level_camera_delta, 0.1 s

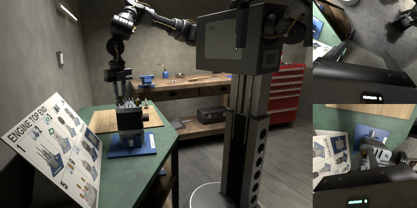R -166 202 780, 0 100 0, 85 0 52, 21. L 210 -2 357, 0 100 0, 51 0 -86, 110. Base. Camera 425, -1 30 95, 100 4 0

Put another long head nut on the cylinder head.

R500500500500444500501 L500500500 B500500500
